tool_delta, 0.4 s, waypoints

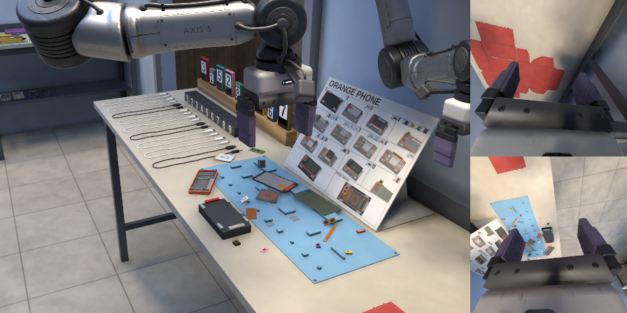R 65 282 736, 0 100 0, -89 0 -45, 94. L 424 366 841, 0 100 0, 89 0 46, 94. Base. Camera 645, 0 41 91, 100 0 0

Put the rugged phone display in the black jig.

R415578500500500500500 L649474500500500492473 B500500500
